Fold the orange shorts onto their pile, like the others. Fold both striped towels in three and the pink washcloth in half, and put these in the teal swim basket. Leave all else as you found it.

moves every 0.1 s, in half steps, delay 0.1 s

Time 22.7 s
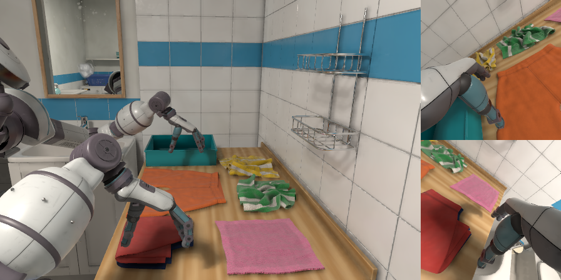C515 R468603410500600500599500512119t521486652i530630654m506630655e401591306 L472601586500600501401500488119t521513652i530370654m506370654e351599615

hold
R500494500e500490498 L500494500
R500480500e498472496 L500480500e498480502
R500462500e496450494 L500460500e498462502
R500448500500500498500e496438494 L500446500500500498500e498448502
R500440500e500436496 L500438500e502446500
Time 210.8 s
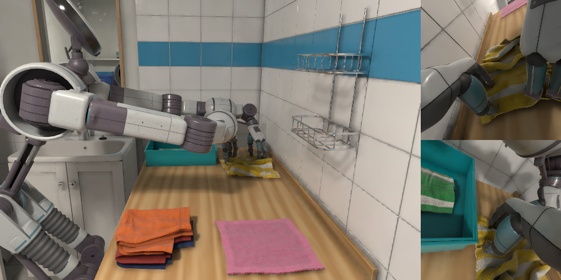C515 R525626631500600500539499592056t521520653i530596654m506596654e490558495 L563627641500600500453500588056t521480653i530404655m505403654e448557642

R500520494 L500522500
R500516496 L500516502
R502516498500500500500 L500516502
R502514498t501498501 Lm501500501
Rm500500501 L500514502
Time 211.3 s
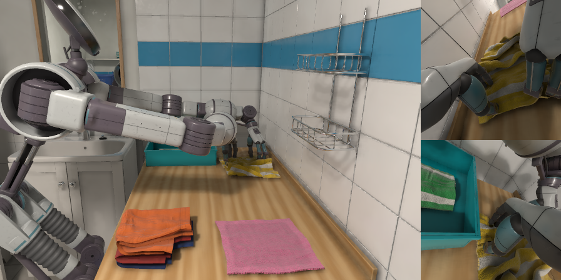C515 R525628630501600502539498592055t521521653i530597654m506596654e490560495 L563629641501600500453500588056t521481653i530404655m505404654e449558640

Rt501497501 Li500499500
R502512498i499499501 L500512502
Lt501499501
Rt501496500
Rt501496500 Li499499500m500499501
R502512498t501496500i500500499
Rt501496500
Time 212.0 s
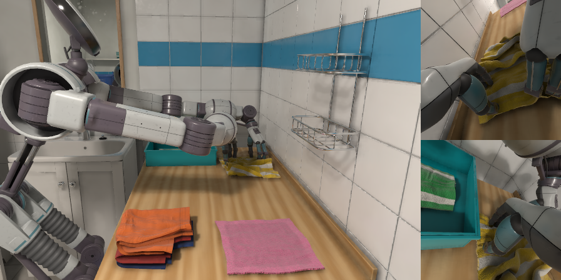C515 R525627630501600502539498592056t521520653i529596655m506596655e490560494 L563629641501600500453500588056t521481654i529404654m506404654e449559641

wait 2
Lt500499500
Rm500499499 Li501500501m500498501
Rt500497501
Lt500499499
R502510500i501500500
hold
Rt500503500i500497501m500497501 L500512502498500502500t500496500i500505499m500503500
R504512500498500500500t500505500i500495501m500496501 L498512502498500500500t500495500i500507499m500505500
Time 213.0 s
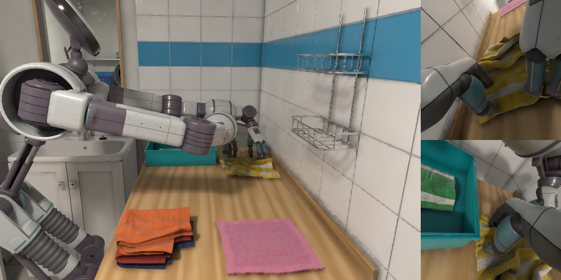C515 R525627630500600501539499592056t522519654i530596654m506596654e490560495 L563629641501600500453500588056t521480653i530404655m506404655e449559641

Ri500495500 L498512502498500500500m500505500
R506512500t500505500i500493500m500495500 Lt500496500i500505500m500505500
Rt500505500i500493500m500495500 L498512502t501496500i500504500m500505500
R506512500t500506500i500493500m500495500 L498512502t501496500i500505500m500505500
Ri500493499m500495500 L498512502t501496500i500505500m500505500
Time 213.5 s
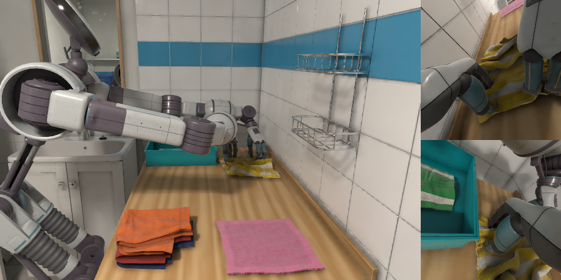C515 R526627630501600501539499592046t522523654i530589655m506589655e490560495 L563629641501600499453502588046t520477653i530411655m506411654e448559642

Rt499506499i500493499m500495500 L498512502t501495500i500505500m500505500
R504512500t500507500i500494500m500495500 L498512502i500505500m500505500
R506512500i500495500m500495500 L498512502t501495500i500505500m500505500
R506512502t500506500i500495500m500495500 L498512500t501495500i500505500m500504500
Rt500507499i500494500m500495500 L498512500t502495500i500505500m500504500
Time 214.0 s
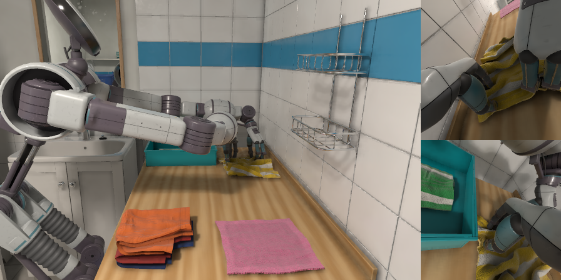C515 R526627630501600501539499592032t522529654i530580655m506582654e490560496 L562629642501600499453501588035t520474653i530418655m506419654e447559643

R504512502t500508499i500495500m500495500 L498512502t502494500i500506500m500504500
R506512500i500494500m500495500 L498514502i500506500m500504500
Rt500505500i500494500m500495500 L496514502t501494500i500506499m500504500
R504512500t500505500i500494500m500495500 Lt501494500i500507500m500504501
R504512500t500505500i500493499m500495500 L498512502t501494500m500504501
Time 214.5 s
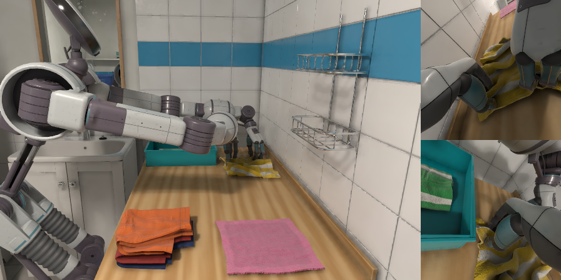C515 R527627631501600501539499592017t522536653i530572655m506574654e490560496 L561629642501600499453501588023t520469653i530426655m506425654e446560644

R506512502t500506500i500493499m500495500 L498512502t502494500i500506500m500504500
Rt500506500i500494500m500495500 Lt501493500i500507499m500505500
Rt499506500i500495500m500495500 L496514502t501493500i500508499m500505500
R504512500t499502499i500495499m500495500 Lt501497500i500508499m500505500
Rm500495500 Lm500505500
